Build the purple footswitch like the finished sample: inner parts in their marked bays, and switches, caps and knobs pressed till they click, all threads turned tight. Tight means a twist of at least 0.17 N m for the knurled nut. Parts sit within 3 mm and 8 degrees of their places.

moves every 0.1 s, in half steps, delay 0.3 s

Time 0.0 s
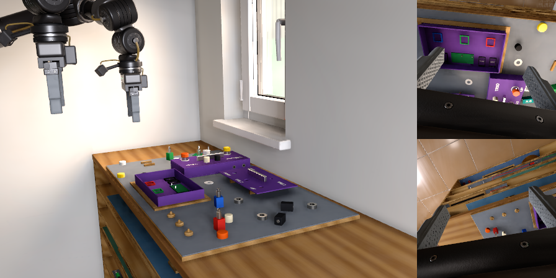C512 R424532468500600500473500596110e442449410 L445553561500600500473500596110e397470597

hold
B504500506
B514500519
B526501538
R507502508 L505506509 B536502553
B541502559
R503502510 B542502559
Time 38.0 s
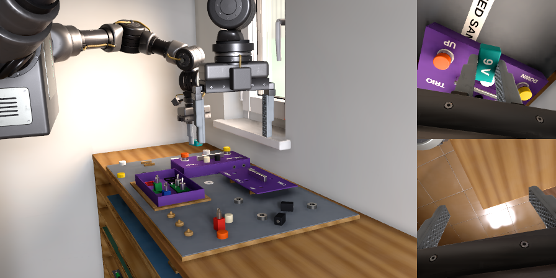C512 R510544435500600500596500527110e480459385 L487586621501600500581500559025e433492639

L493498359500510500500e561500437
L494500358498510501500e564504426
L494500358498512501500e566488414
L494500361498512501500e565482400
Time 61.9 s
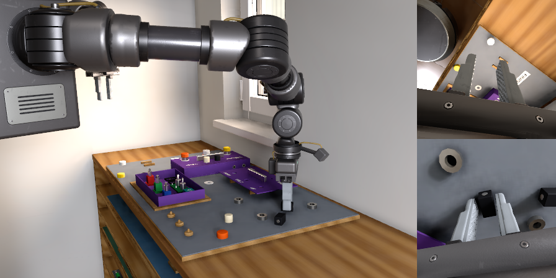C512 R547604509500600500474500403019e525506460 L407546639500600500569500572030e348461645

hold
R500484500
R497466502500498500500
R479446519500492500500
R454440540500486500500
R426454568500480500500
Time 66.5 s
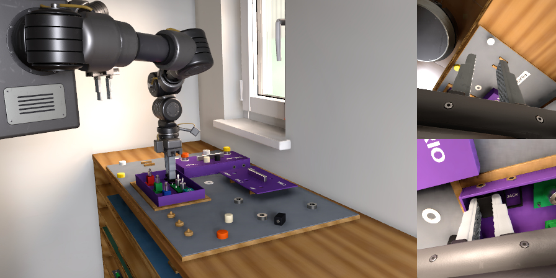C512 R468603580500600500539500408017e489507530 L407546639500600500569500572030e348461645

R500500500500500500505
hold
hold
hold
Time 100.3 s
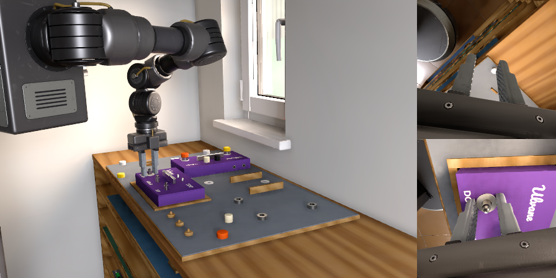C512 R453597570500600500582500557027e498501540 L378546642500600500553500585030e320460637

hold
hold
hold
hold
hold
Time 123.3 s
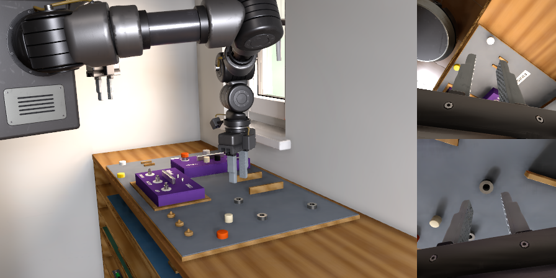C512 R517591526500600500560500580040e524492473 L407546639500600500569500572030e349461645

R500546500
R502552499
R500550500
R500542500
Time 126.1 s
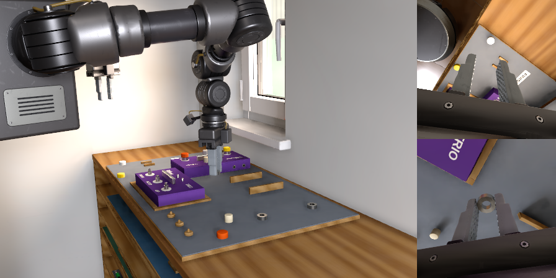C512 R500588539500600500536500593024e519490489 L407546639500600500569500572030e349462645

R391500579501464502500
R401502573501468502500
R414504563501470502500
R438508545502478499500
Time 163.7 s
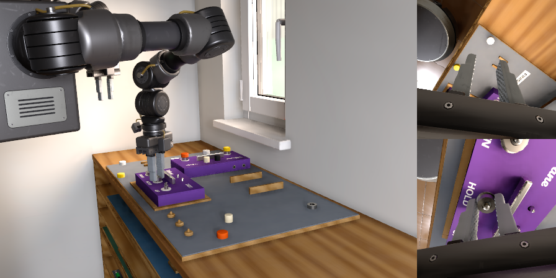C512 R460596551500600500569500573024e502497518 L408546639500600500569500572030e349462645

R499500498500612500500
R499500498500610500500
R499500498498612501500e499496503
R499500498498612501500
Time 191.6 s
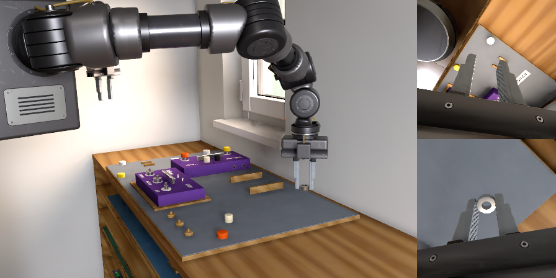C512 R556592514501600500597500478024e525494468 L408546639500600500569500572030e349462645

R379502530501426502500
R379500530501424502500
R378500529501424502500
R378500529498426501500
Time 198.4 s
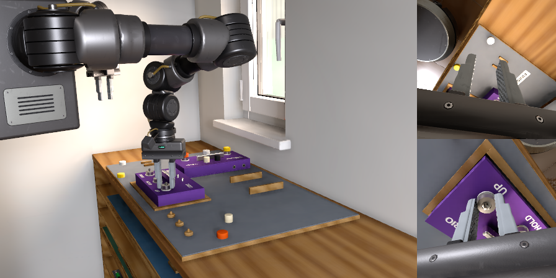C512 R468596533500600500401500514024e513501502 L407546639500600500569500572030e349462645

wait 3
R500500500500452500510
R500502500500406500505
R500500500501382502500e499490503 Le500500500
R500500500501382502500
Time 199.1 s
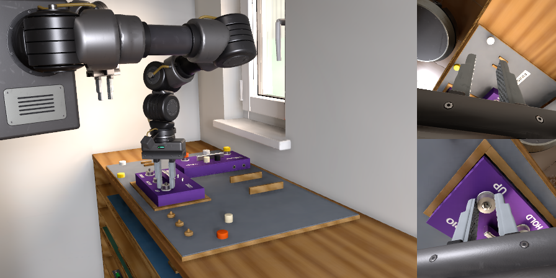C512 R468596533500600500401500515024e513501502 L408546639500600500569500572030e349462645

R502498499500380500500
R500498500500380500500
R500498500500380500500e497486506
R500500500500382500500
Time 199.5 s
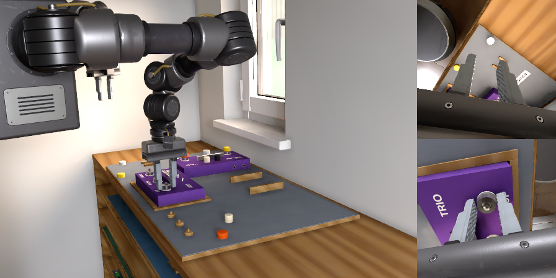C512 R469596533499600500416500445029e513500502 L408546639500600500569500572030e349462645

R500500500500382500500
R500498500500380500500e497486506
R502498499500380500500
R502500499500382500500
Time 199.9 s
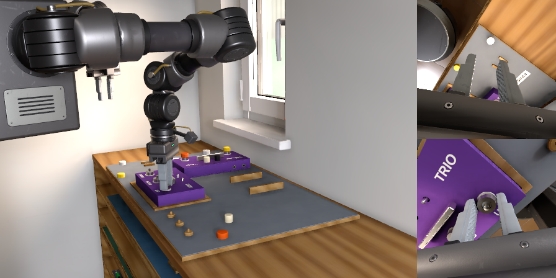C512 R469596533500600500486499401029e513498503 L408546639500600500569500572030e349462645

R500500500501382502500
R500500500501380502500e496490505
R500500500501382502500
R500500500500380500500
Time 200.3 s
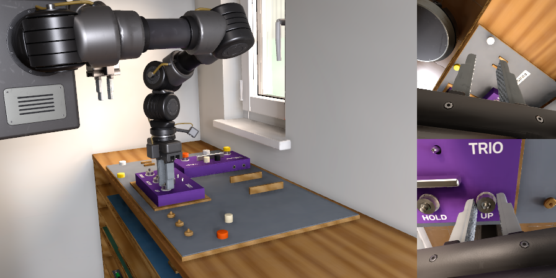C512 R469596533500600499565499424029e512496504 L408546639500600500569500572030e349462645

R500500500502380499500e498490504
R500500500501382502500
R499500498500382500500e498488504
R500498500500380500500
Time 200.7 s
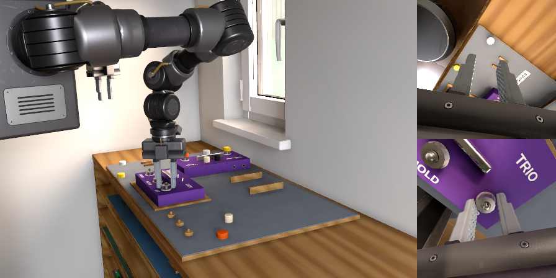C512 R469596533500600499600500499029e512494505 L408546639500600500569500572030e349462645

R500498500500380500500
R500500500500382500500e498486504
R499500498500382500500
R500500500500382500500
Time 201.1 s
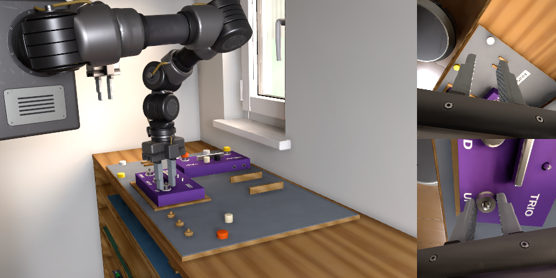C512 R469596533501600500567500575029e511492506 L408546639500600500569500572030e349462645

R500500500500382500500
R500500500500388500500e496488505
R500500500498426501500
hold
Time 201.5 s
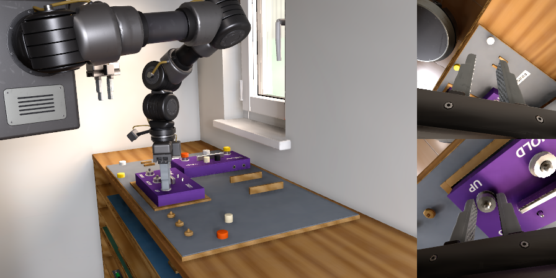C512 R469596533501600500489500599029e510490507 L408546639500600500569500572030e349462645

hold
hold
R499500498500544500471
R499500498500588500500
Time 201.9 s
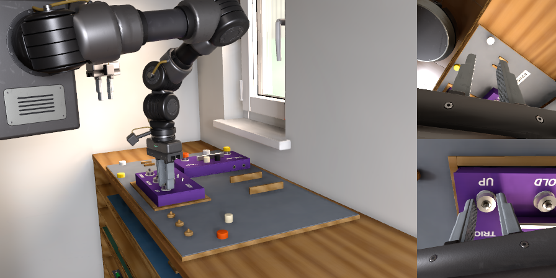C512 R469596533500600500440500580029e509488508 L408546639500600500569500572030e349462645

R500500500502610499500
R502500499502610499500e502506496
R502500499500610500500
R502500499500610500500
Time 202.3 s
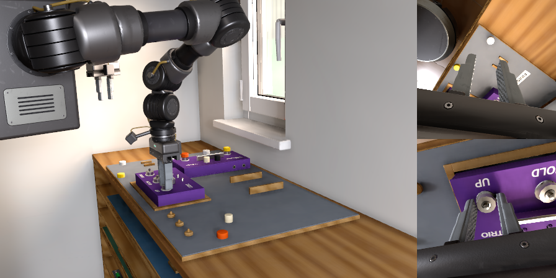C512 R468596533500600500465500594024e510489507 L408546639500600500569500572030e349462645

R502500499500612500500
R502500499499612498500e502506499
R502500499499612498500
R502500499499610498500
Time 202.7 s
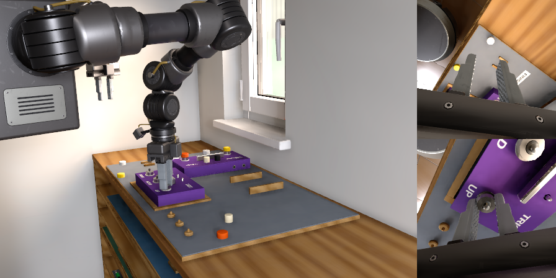C512 R469596533500600500541500591023e511491506 L407546639500600500569500572030e349462645

R502500499500610500500
R502500499502610499500e502506496
R500500500501610497500
R500500500499610498500
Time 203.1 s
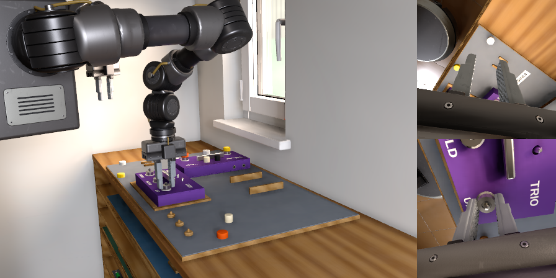C512 R469596533500600499594500535023e511493505 L407546639500600500569500572030e349462645

R502500499499610498500
R502500499500610500500e501506497
R502500499500612500500
R500500500499610498500
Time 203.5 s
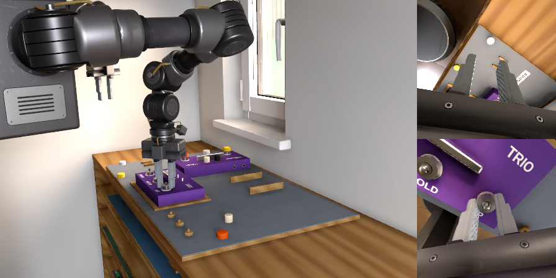C512 R469596533500600500591500459023e512495504 L407546639500600500569500572030e349462645

R500500500499610498500
R500500500500610500500e501506497 Le500498500
R500500500500612500500
R500500500500612500500
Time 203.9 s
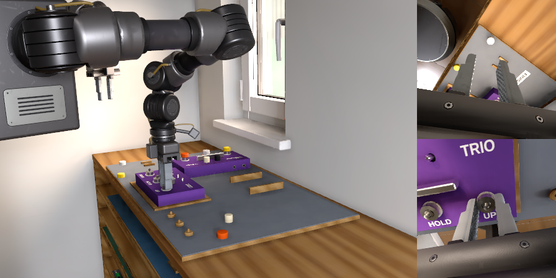C512 R469596533500600500535500406023e512497503 L407546639500600500569500572030e349462645

R500500500500612500500
R500500500500612500500e502508496
R500500500500612500500
R500500500500612500500
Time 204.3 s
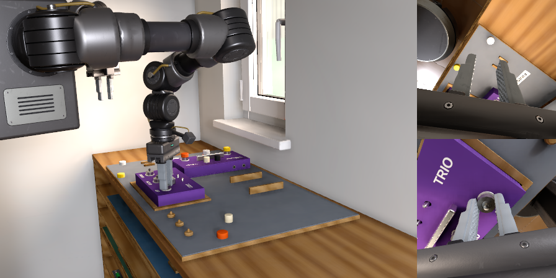C512 R469596533500600500459500409023e513499503 L408546639500600500569500572030e349462645

R500500500500612500500e504504495
R500500500500604500500
R500500500500566500500
R500500500500526500500
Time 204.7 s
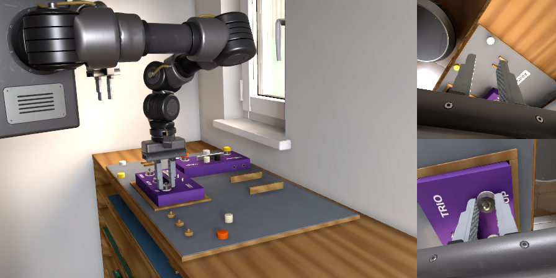C512 R469596533500600500406500465023e513501502 L408546639500600500569500572030e349461645

hold
hold
R500500500500454500510
R500500500500406500506
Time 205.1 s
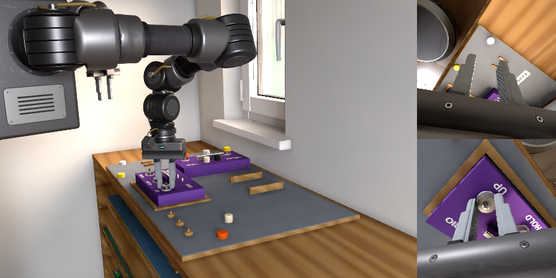C512 R469596533500600500401500514023e514502502 L408546639500600500569500572030e349461645

R500500500500382500500e498488504 Le500502500
R500500500500382500500
R502500499500380500500
R500500500500380500500e498488504 Le500500500
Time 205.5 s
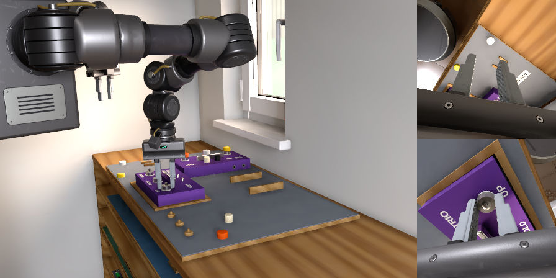C512 R469596533500600500401500483029e514501502 L408546639500600500569500572030e349461645

R499500498500380500500
R499498498500380500500
R500500500500382500500
R500500500501382502500e496490505
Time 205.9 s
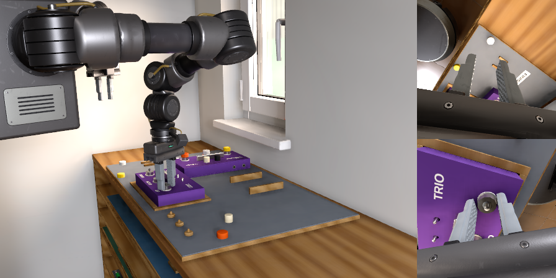C512 R469596533500600500447500415029e513499503 L408546639500600500569500572030e349462645

R500500500501380502500
R502498499500380500500
R500500500500380500500e495488507
R500500500500382500500
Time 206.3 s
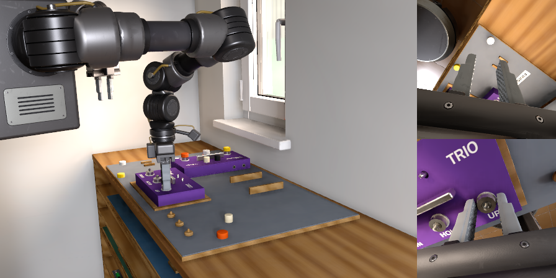C512 R468596533500600500529500404029e512497504 L408546639500600500569500572030e349462645

R500500500500382500500
R500498500501382502500
R499500498501382502500e496488505
R501500497500380500500
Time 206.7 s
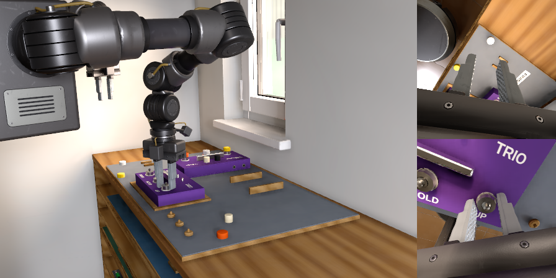C512 R469596533500600499591500458029e512495505 L408546639500600500569500572030e349462645

R500500500500380500500
R500500500500380500500
R500500500501382502500e496486505
R500500500501382502500
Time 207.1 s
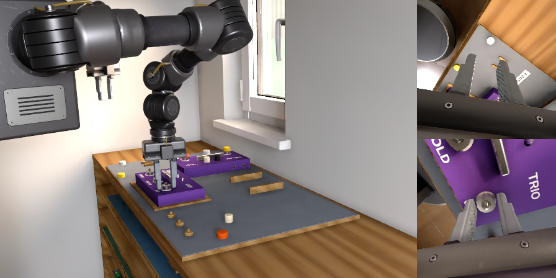C512 R469596532500600500587500549029e511493506 L408546639500600500569500572030e349462645

R500498500500380500500
R500500500500380500500
R500500500500380500500
R500500500501388502500
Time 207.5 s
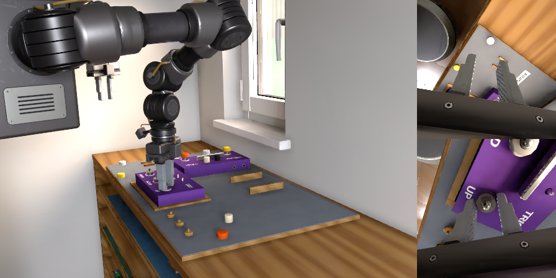C512 R469596533500600500532500595029e510490506 L408546639500600500569500572030e349461645

R500500500500428500500
R502500499500470500500
hold
hold
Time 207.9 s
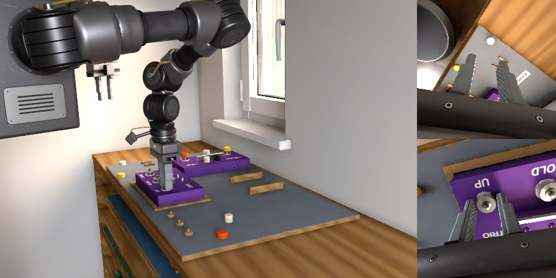C512 R469596533500600500451500587029e510489507 L408547639500600500569500572030e349462645

hold
R500500500500544500471e498498501
R500500500500588500500
R499498498500610500500
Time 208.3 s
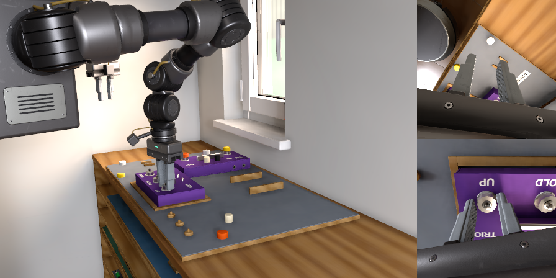C512 R469596533500600500440500580029e510489507 L408546639500600500569500572030e349462645

R499498498500610500500
R499498498500610500500e504506495
R500498500500610500500
R500498500500612500500
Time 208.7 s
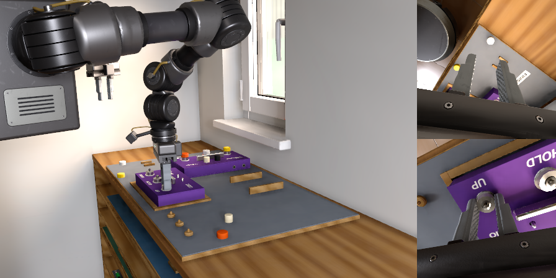C512 R469596533500600500485500599023e510490506 L408546639500600500569500572030e349462645

R500500500500612500500e504504495
R500500500500610500500
R500500500500610500500
R500500500500610500500
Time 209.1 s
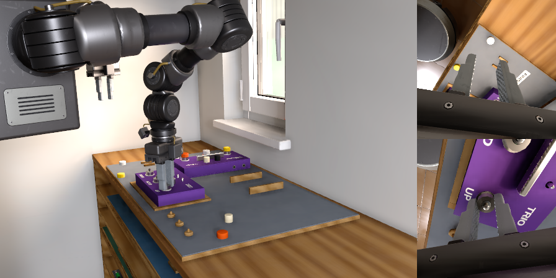C512 R469596533500600500559500580022e511492505 L408546639500600500569500572030e349462645

R500500500500612500500
R500500500500612500500e500504500
R501500502500612500500
R501500502500610500500
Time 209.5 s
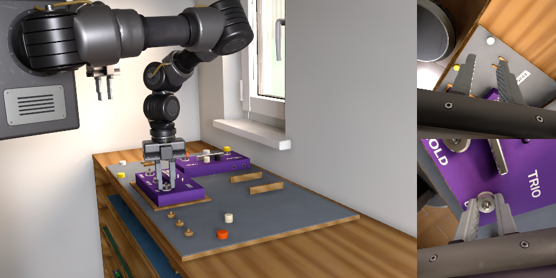C512 R469596533500600500599500515022e512494505 L408546639500600500569500572030e349462645

R501500502500610500500
R503500501500612500500
R503500501500610500500e501508497
R502500499500610500500
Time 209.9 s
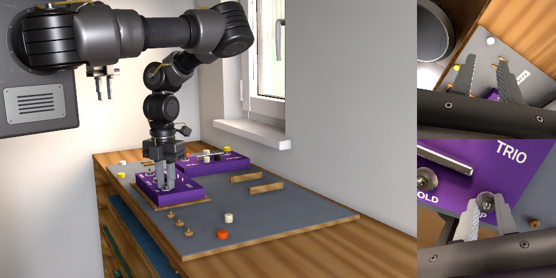C512 R468596533500600500581500441022e512496504 L407546639500600500569500572030e349462645

R502500499500612500500
R502500499500612500500
R502500499498610501500e502504499
R502500499498610501500
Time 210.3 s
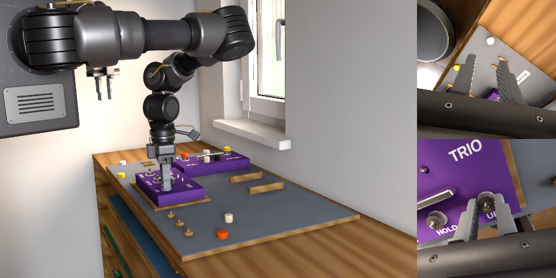C512 R468596533500600500515500401022e513498503 L407546639500600500569500572030e349461645

R502500499500612500500
R502500499500610500500
R501500497498610501500e501508497
R501500497500610500500
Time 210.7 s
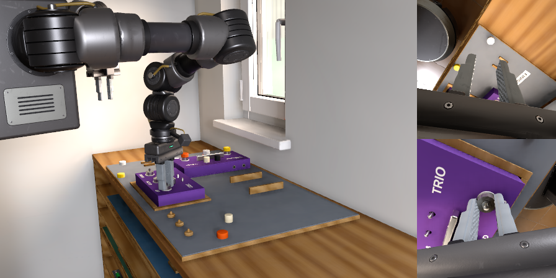C512 R469596533500600500441500420022e513499502 L407547639500600500569500572030e349462645

R501500497500606500500
R501500497498568501500
hold
R499500498500504500500
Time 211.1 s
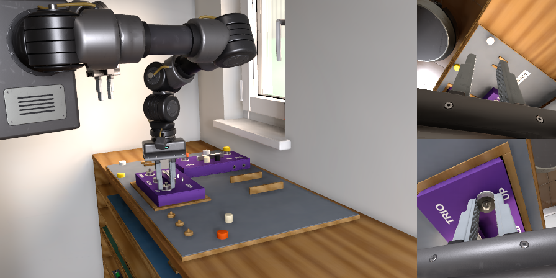C512 R469596533500600501401500485022e514501502 L408546639500600500569500572030e349462645

R499500498500500500500
hold
R499500498500474500510
R499500498500430500507e499488503
